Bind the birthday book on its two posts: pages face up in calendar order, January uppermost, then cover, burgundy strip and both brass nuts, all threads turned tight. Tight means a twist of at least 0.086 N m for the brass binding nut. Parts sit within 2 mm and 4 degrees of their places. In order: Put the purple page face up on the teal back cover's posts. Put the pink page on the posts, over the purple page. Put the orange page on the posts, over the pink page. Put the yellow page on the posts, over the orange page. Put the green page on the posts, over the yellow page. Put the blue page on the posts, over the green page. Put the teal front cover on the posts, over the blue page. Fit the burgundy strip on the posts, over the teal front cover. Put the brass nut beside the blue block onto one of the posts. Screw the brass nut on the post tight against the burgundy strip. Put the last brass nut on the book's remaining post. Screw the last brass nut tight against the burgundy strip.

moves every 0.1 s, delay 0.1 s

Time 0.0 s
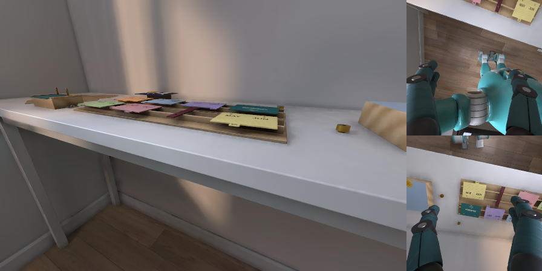C521 R516464311499600500403499522126t500425646i512574647m488574647e580419274 L450440284500600500597500477126t500575645i512426647m488426647e385419275

hold
B500501500
B501503500
B502506500
B503509500
B503512500
B504516501
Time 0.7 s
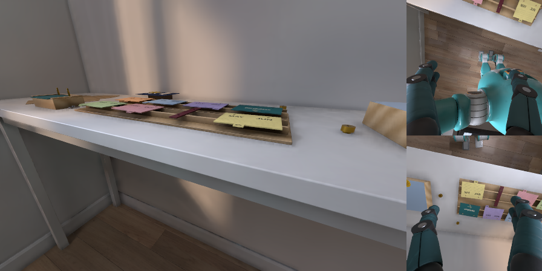C521 R516464311499600500403499522126t500425646i512574647m488574647e580419274 L450440284500600500597500477126t500575645i512426647m488426647e385419275

B505519501
B506521501
B506523500
B507526501
B508528501
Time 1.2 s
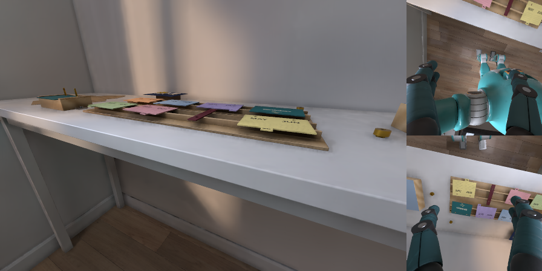C521 R516464311499600500403499522126t500425646i512574647m488574647e580419274 L450440284500600500597500477126t500575645i512426647m488426647e385419275

B508530501
B508532501
B509534501
B510536501
B510537501
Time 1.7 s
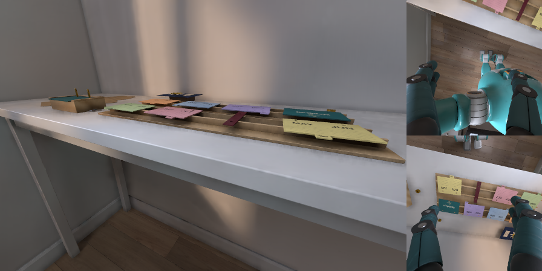C521 R516464311499600500403499522126t500425646i512574647m488574647e580419274 L450440284500600500597500477126t500575645i512426647m488426647e385419275

B511538501
B511539501
B511539501
B511540501
B511540501
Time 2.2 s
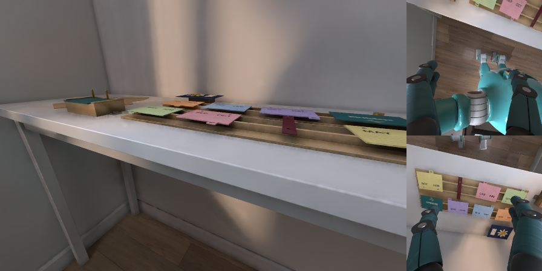C521 R516464311499600500403499522126t500425646i512574647m488574647e580419274 L450440284500600500597500477126t500575645i512426647m488426647e385419275

B511541501
B510540501
B510539501
B510538501
B510537501
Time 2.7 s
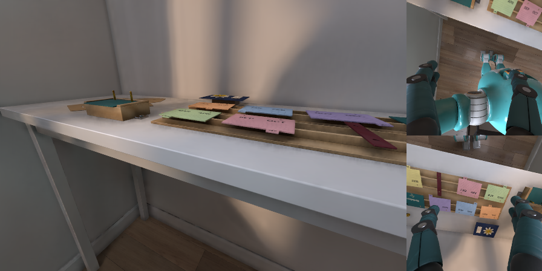C521 R516464311499600500403499522126t500425646i512574647m488574647e580419274 L450440284500600500597500477126t500575645i512426647m488426647e386419275

B510536501
B510535501
B509533501
B508531501
B508529501
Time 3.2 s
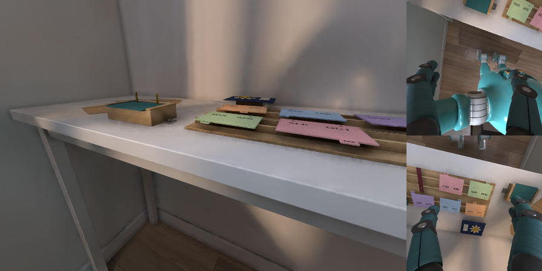C521 R516464311499600500403499522126t500425646i512574647m488574647e580419274 L450440284500600500597500477126t500575645i512426647m488426647e386419275

B507527501
B507524501
B506521501
B505519500
B504516500
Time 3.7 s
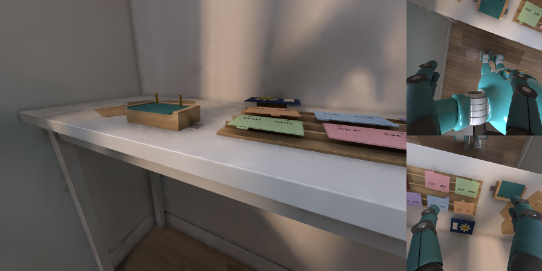C521 R516464311499600500403499522126t500425646i512574647m488574647e580419274 L450440284501600500597500477126t500575645i512426647m488426647e386419275

B504513500
B503510501
B502507500
B501504500
hold
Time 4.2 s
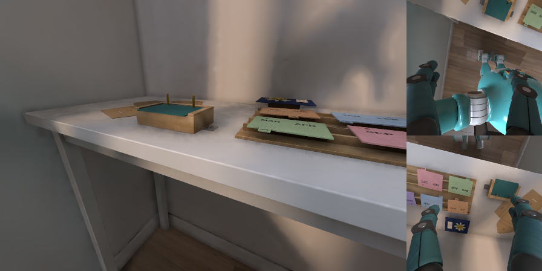C521 R516464311499600500403499522126t500425646i512574647m488574647e580419274 L450440284500600500597500477126t500575645i512426647m488426647e385419275

hold
hold
hold
hold
R496494501t500505500i500495500m500495500 L499507499
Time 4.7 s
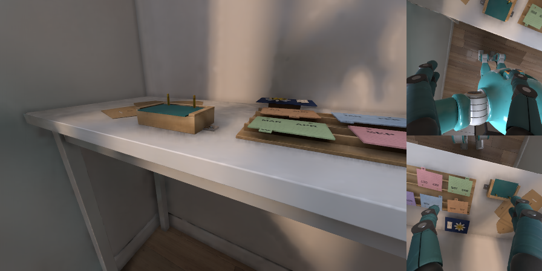C521 R516464311499600500403499522126t500425646i512574647m488574647e580419274 L450440284500600500597500477126t500575645i512426647m488426647e385419275

R491489503 L499515498e495510503
R479489506500502500500t500504500i500496500m500496500 L497526497e492516504
R469492510500504500500t500504500i500496500m500496500 L496534496e489520502
R459496513500505499500 L495539495e487522500
R453503515500506499500t500501500i500499500m500499500 L496541494e486521497
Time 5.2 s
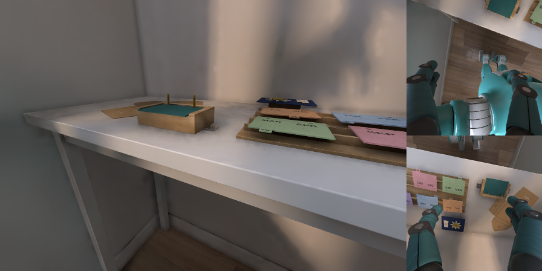C521 R506460315499600500403499526118t500432646i512567647m488567647e571417276 L449452282500600500597500477126t500575645i512426647m488426647e382425276

R456519514501507500500t500512503i500491502m500491502 L496539494
R464534511501508500500t500502500i500498500m500498500 L496534495
R476545508500508500500t500511502i500491502m500491502 L498524497
R484550505500508500500t500498499i500501499m500501499e491520510 L499516498
R491552503500507500500t500495498i500504498m500504498e499518508 L500508499
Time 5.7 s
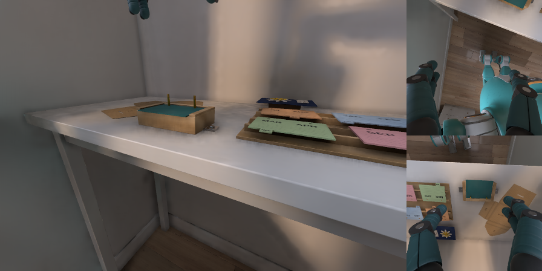C521 R487475321500600499408501539102t500441648i512560648m488560648e551424282 L447470280500600500597500477126t500575645i512426647m488426647e376433273

R495550502501506500500i500506498m500506498e501519509
R498544501e504518508
R499535500500501501500e502515507
R500525500
R500516499
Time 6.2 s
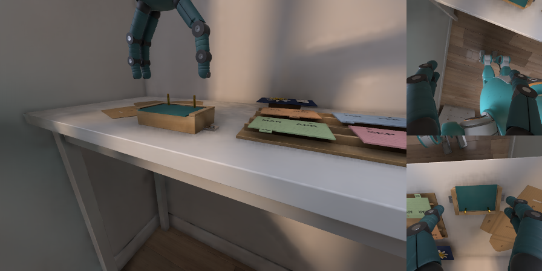C521 R485498321500600500411500545113t500434645i512565647m488565647e550433286 L447471280500600500597500477126t500575645i512426647m488426647e375434273

R500507500
R501502500
hold
hold
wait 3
R500493500
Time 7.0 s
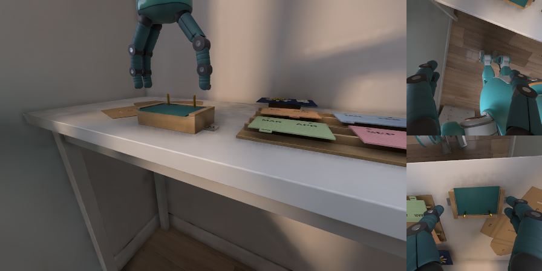C521 R485501321500600500411500545114t500434645i512565647m488565647e551435287 L447471280500600500597500477126t500575645i512426647m488426647e375434273

R501485500
R509479498
R520479496
R535484494e535486493
R547490492e546488491
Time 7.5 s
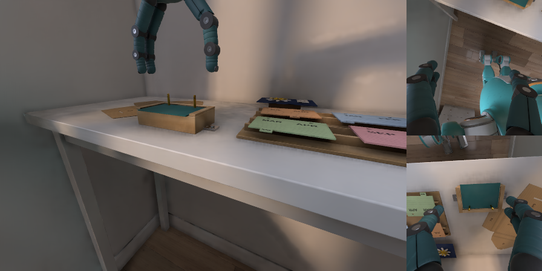C521 R489494320500600500411500545114t500434645i512565647m488565647e555431286 L447471280501600500597500477126t500575645i512426647m488426647e375434273

R552495490500499500500e551492489
R553498490499498500500e551497487
R553499490e549499484
R554500490499499500500e548501481
R553500491500498500500e547502478
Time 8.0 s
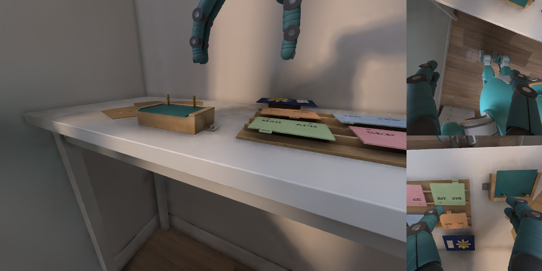C521 R516491315499600500410499544114t500434645i512565647m488565647e581427279 L447471280501600500597500477126t500575645i512426647m488426647e375434272

R553500491500498500500e544503476
R552500490499498500500e541504474
R553500490e539506472
R553500491500499500500e537506469
R553500491500498500500e534507468
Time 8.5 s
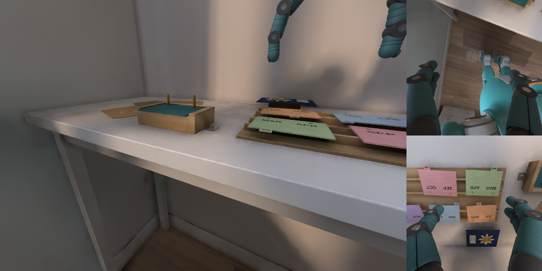C521 R544490310499600500409499541114t500434645i512565647m488565647e605429265 L447471280501600500597500477126t500575645i512426647m488426647e375434273

R552500491e530506467
R552500491499499500500
R552500491499498500500
R553501491500498500500
R552504491500499500500
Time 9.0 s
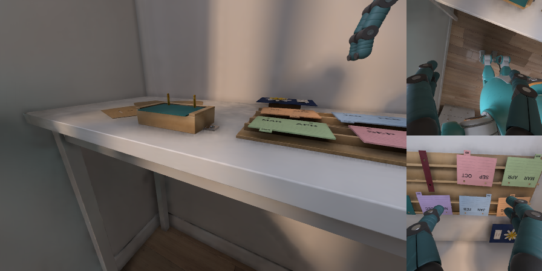C521 R573490305498600500408498538114t500434645i512565647m488565647e621434247 L447471280501600500597500477126t500575645i512426647m488426647e375434273

R552508491500499500500
R548515492500499500500e513508471
R542523492500499500500e510508476
R528528495e507508485
R514529498
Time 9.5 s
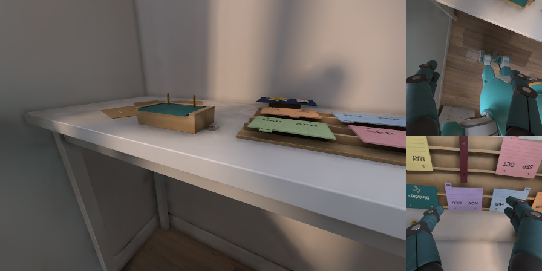C521 R599497300498600500407498536114t500434645i512565647m488565647e630439231 L447471280501600500597500477126t500575645i512426647m488426647e375434273

R505524499
R501516500
R500507500
R499502500
hold
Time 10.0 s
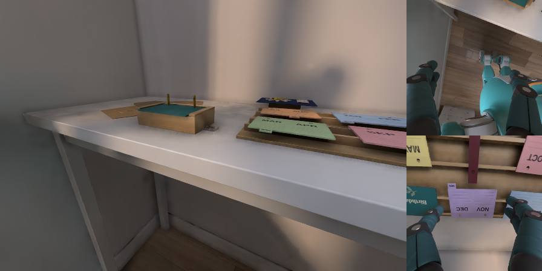C521 R604508299498600500407498536114t500434645i512565647m488565647e631442230 L447471280500600500597500477126t500575645i512426647m488426647e375434273

hold
hold
R502506501
R503513502501500500500
R503516502
R501514501
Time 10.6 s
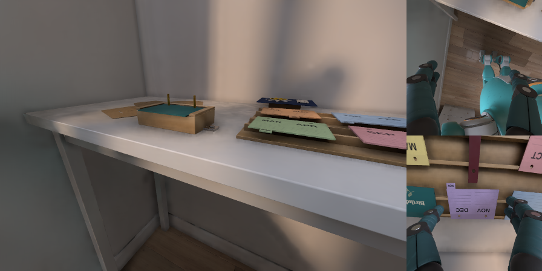C521 R604510300498600500407498536114t500434645i512565647m488565647e631443230 L447471280500600500597500477126t500575645i512426647m488426647e375434273

R500511500
R500508500
R500504500
hold
hold
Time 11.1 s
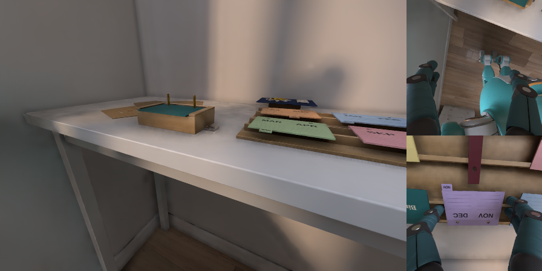C521 R604516300498600501407498536114t500434645i512565647m488565647e631444231 L447471280500600500597500477126t500575645i512426647m488426647e375434273

Rt500505500i500496500m500496500
Rt500506500i500495500m500495500
Ri500495500m500495500
Ri500495500m500495500
Rt500499501i500498501m500499501
Rt500503502i500496501m500497501
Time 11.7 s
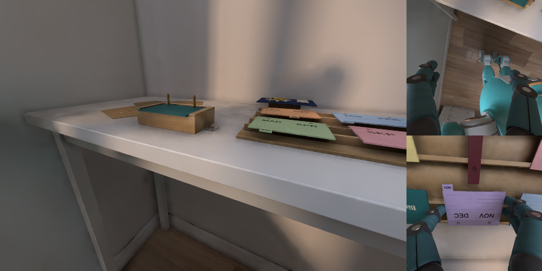C521 R604516300498600501407498536104t500439645i512560646m488560646e631444231 L447471280500600500597500477126t500575645i512426647m488426647e375434273

Rt500506502i500496501m500496501
hold
Rt500507500i500495500m500495500
hold
Ri500494500
Ri500494501
R500498500
R500494500
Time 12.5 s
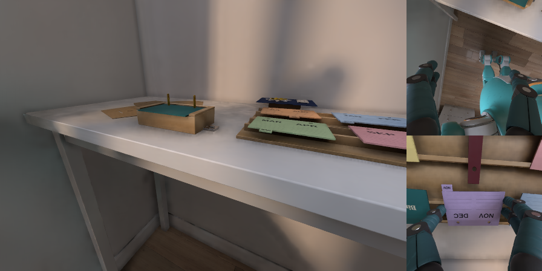C521 R604516300498600501407498536102t500439646i512559646m488558647e631444231 L447471280500600500597500477126t500575645i512426647m488426647e375434273

R500487500
R499481500
R493473501
R485467503
R470468506e492488515
